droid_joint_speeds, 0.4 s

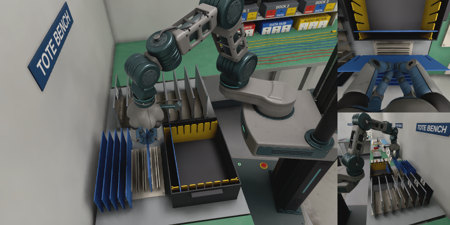R joints 17 -65 19 92 6 64 -16, 516 247 205, 9 2 -100, 52 85 7, 5, tips 0 -12 156, 12 0 157, 0 12 157, -12 0 156. Torso joints 591. Base. Camera 347 710 795, 13 -70 -70, -99 -12 -7

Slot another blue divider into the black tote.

[0.08, -0.40, -0.47, 0.53, -0.04, 0.01, 0.36, 1.00, 0.000, 0.000, 0.000, 0.000, 0.000, 0.000, 0.000, 0.000, 0.000, 0.000, 0.000, 0.000, 0.000, 0.000, 0.000, 0.000]
